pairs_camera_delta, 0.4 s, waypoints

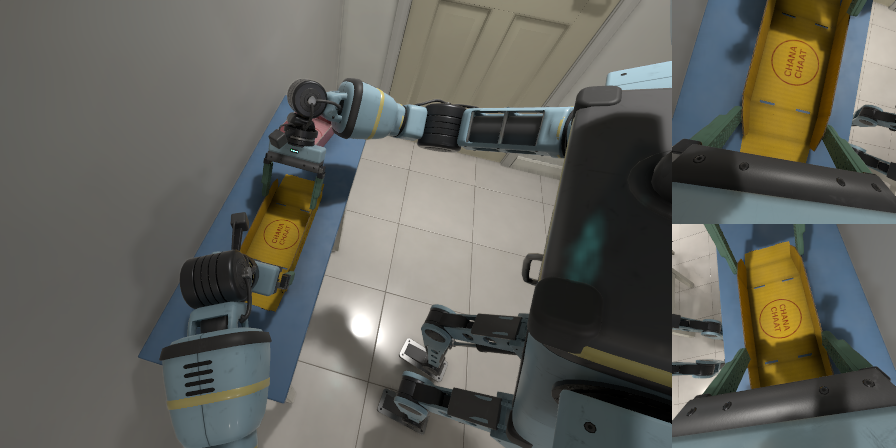R -103 -61 707, -22 90 38, -96 -27 8, 100. L -148 90 634, 5 8 100, 97 24 -7, 110. Base. Camera 635, 7 -52 -85

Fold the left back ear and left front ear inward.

R: position x=+0 y=+7 z=+10 rotation rx=+0.2 ry=+0.4 rz=-0.2 | L: position x=-1 y=+0 z=+1 rotation rx=+0.0 ry=+0.1 rz=+0.0 | base forward=-1 left=+0 turn_left=+0.0
